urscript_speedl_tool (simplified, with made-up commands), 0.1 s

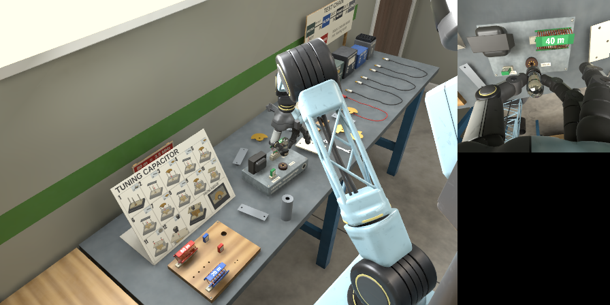R 193 931 1193, 3 100 3, 81 -4 59, 21, tips 0 -23 175, 30 94 176, 0 21 177, -30 95 176. Base. Camera 1095, -2 63 78, 100 3 0

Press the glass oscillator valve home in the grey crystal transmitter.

speedl(in_tool([0.000, 0.000, 0.000, 0.00, 0.00, 0.00]), a=5)
rq_move(245)
set_thumb([0.000, 0.000, 0.000])
set_index([0.000, 0.000, 0.000])
set_middle([0.000, 0.000, 0.000])
set_ring([0.000, 0.000, 0.000])
set_base([0.000, 0.000, 0.00])
